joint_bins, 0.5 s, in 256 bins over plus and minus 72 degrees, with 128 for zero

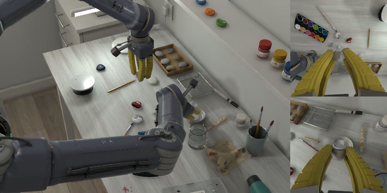R joints 67 2 -96 61 54 -48 -102, 755 140 59, 56 35 -75, 32 -93 -19, 34. L joints 90 42 -99 102 118 -98 97, 590 231 230, 0 0 -100, -13 99 0, 23. Camera 128 -846 1168, 30 68 -67, 91 -41 -1

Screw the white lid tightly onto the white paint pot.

132 121 131 110 171 116 101 56 128 128 128 128 128 128 128 7
